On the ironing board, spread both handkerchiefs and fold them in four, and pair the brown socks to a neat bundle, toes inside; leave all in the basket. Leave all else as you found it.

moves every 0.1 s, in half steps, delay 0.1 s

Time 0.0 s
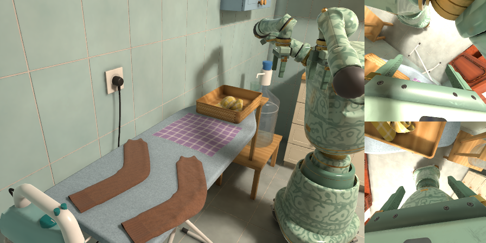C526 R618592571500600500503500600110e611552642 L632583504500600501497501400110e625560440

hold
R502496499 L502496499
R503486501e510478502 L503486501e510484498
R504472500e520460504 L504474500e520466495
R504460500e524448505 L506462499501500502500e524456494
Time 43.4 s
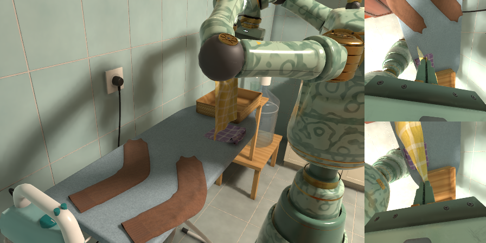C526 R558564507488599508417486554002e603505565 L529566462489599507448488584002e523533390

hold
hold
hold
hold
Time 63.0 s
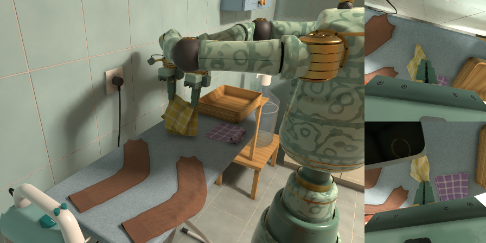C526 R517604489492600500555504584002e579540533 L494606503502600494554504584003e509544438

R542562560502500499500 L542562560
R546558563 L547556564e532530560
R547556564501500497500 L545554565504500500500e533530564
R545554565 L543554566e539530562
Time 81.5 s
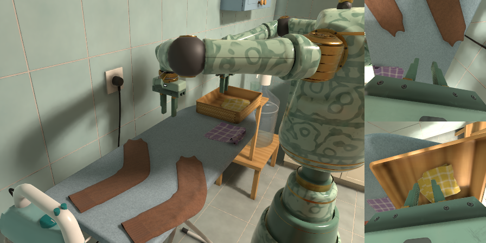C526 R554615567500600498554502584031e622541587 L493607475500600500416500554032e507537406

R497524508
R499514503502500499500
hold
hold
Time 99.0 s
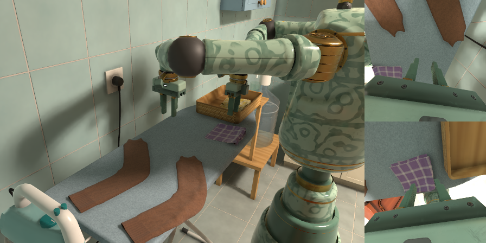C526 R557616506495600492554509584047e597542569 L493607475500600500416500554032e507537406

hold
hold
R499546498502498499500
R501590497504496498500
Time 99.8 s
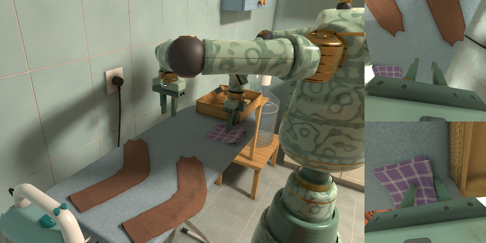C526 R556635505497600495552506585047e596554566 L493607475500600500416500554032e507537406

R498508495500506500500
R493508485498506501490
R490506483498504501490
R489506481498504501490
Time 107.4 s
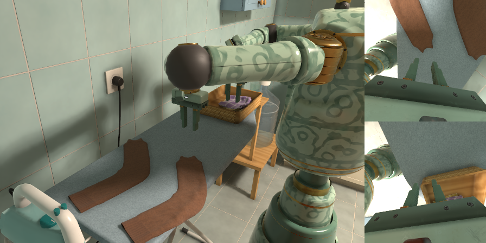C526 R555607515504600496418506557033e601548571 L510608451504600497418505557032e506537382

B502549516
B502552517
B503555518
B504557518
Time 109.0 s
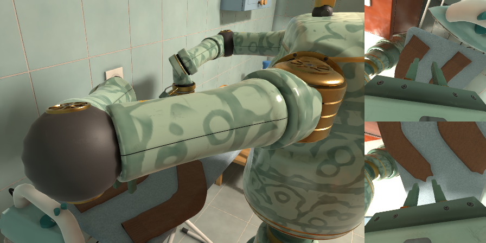C526 R507607446505600498410506544033e544547509 L473609375504600498410505543032e479537307

hold
hold
R498542501500496500500 L504542500500496500500
R498584505500494500500 L508584503500494500500
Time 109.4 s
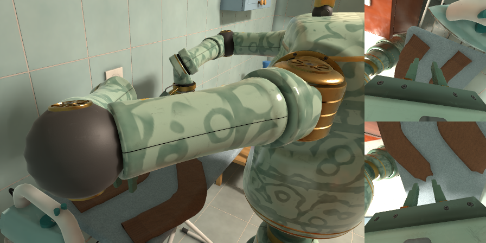C526 R508607446505600497410506544033e544547509 L473609376504600498410505543032e479537308

R500604504500492500500 L509604505499494498500
R500600504501492502500 L506600504500492500500
R501584502501494502500 L504584500
R503564501 L504564498
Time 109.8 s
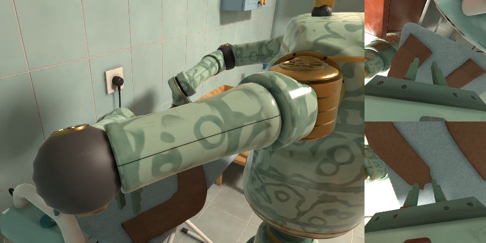C526 R507626447505600498408506539033e546561507 L474628377505600497408506539032e478547311

R503538501 L502538499
R502516499500504500488 L502516499502502499489
R504508498 L504508500502504499500
R507508497500504500490 L507508497500506500480
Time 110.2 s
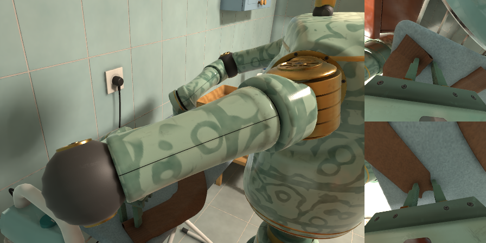C526 R507635447504600498408505539029e547567506 L475636376505600498408505539031e478551313

R509506496499506498490 L507508497500506500500
R511506495499506498491 L505508496500504500494
R509506496499506498494 L508508494500504500495
R511506495499504498495 L506510495501504502500
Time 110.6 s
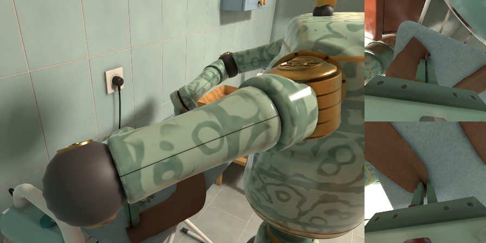C526 R508635446504600498409505542009e548567506 L477636376505600498409506542003e478551312

L506510495500504500500
R505506498502502499500
hold
R505506498499500498490
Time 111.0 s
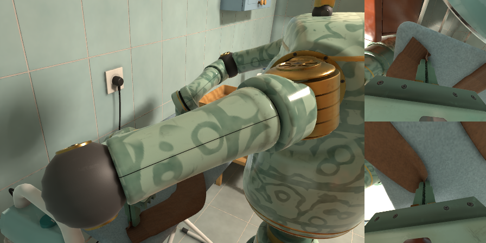C526 R509635446504600498410505544004e548566506 L477636376504600498410504544003e478551312

hold
hold
R503482501501498502500 L505486498499498498500
R498454505502498504500 L504460498
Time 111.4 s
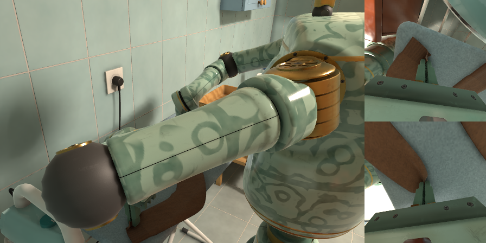C526 R509635446504600498410505544003e548566506 L477636376504600498410504544003e478551312

R492426510502498505500 L498430505501496502500
R490412511502498505500 L498414510
R489406514502496505500e492440512 L496408511498498501500
R484408518503496503500e498444514 L493408514498498501500
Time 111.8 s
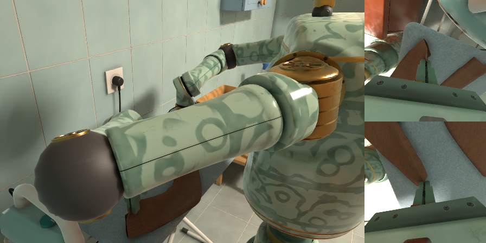C526 R508621448500600499409501542003e547557509 L477624377503600498409504542003e479545310

R471414528502498505500e502446514 L487412524498496501500
R461424540502498505500 L480420533
R452438550502496505500 L476440544500496500500
R450458554502496505500 L473468547501496502500
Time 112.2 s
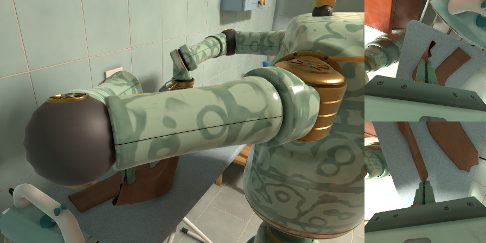C526 R502603454497600501409497540003e547546512 L473605382503600498408503540003e477536313

R464512538502496505500 L476518535e485502535
R480562520505496506500 L480562518499498503500
R471580513505496506500 L464576512499496503500
R449572519503498507500 L445566518501496502500
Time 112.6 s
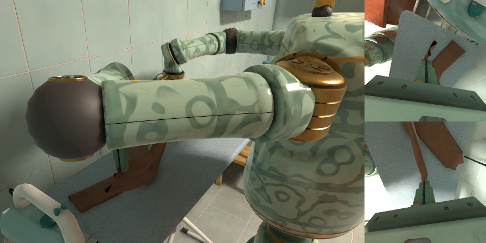C526 R494604462493600503408493537003e548548513 L468607389502600497408503538003e473536321

R434564523503498507500 L434560523502496504500
R428560526503496507500 L430558525
R427558524503496507500 L429556523502498504500
R429558523503496507500 L429554523502496504500
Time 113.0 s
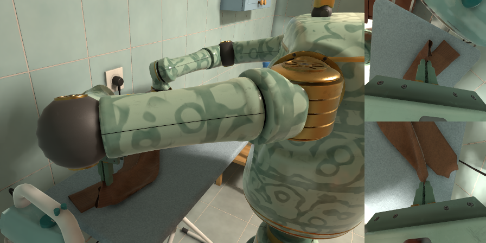C526 R481618466490599505407489535003e545558508 L455621393501600497407502536003e471544328

R434552523503496507500 L436550523
R441546520504496509500 L445544518500496504500
R454534514504496509500 L456534515
R467524510503498507513 L469522510502498504513
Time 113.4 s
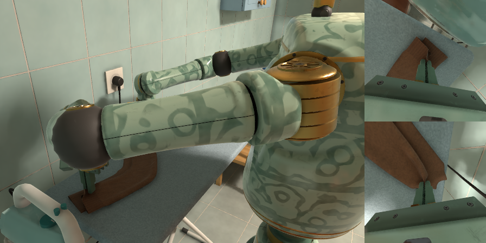C526 R467630471486599506407484533003e540564499 L442632398500600497406501533003e470551338

R478512505 L476510506502498504500
R483504506502500504514 L481504506501498502515
R483500506 L479502507
R485500505501500502504 L475502509500500500504
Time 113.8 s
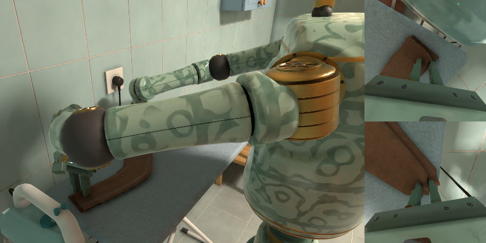C526 R461633473483598508407481532020e538566495 L436635400498600497405499532020e471554343

R485500505 L472500511
R486500504 L473498508
R493498503500500500500 L483494506
R500492500 L495488502
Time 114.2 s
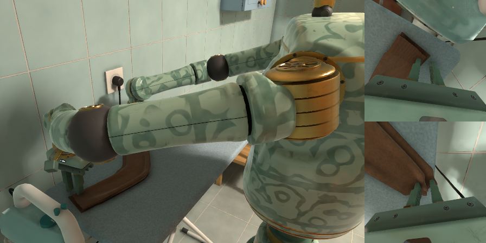C526 R458633474482598508407481532024e536566492 L430635401499600497405500532024e471555348

R505488498 L500480500
R507484497 L502474499501502502500
R509482496 L504470498501516502500
R510480498500502500505 L504468498500534500504e497480488
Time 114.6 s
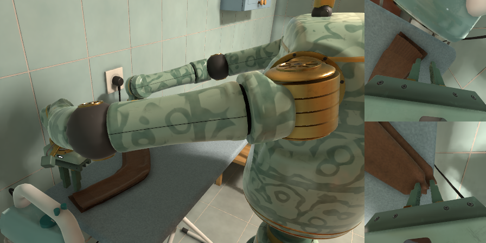C526 R459631474482598508407481531024e536565493 L429631402498600498405499532024e470553348

R510480498496510502500 L505468496500554500500e497482488
R512478497495520502506 L509468496500568500503
R514480498491534504500 L510470493502574499500
R514480498487544506505 L512472492502578499504
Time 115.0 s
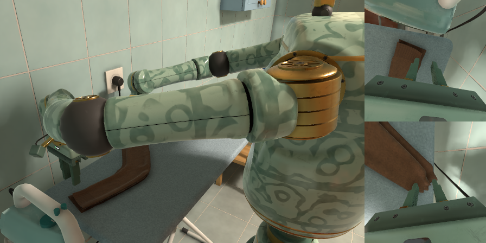C526 R461627473482598507410480539035e538563496 L430625401498600499423499564031e470550345

R516482502486548504500 L514474492502578499500
R518484501486548502505 L517474490502576499503
R518486501485550500500 L519476489502576499500
R516488502483550501505 L519480489503576501504e502494475
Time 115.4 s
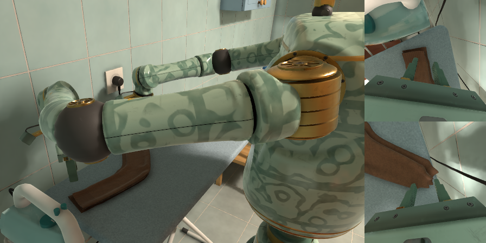C526 R464623474481598504429483568045e541562501 L433619400500600501470499595038e470550339

R514488502482548499500 L519484489504576500500
R513490501481548497500 L519486489504576500500
R512490501483548497500 L517488488504576500500
R511492500483546497500 L514490492504576500500
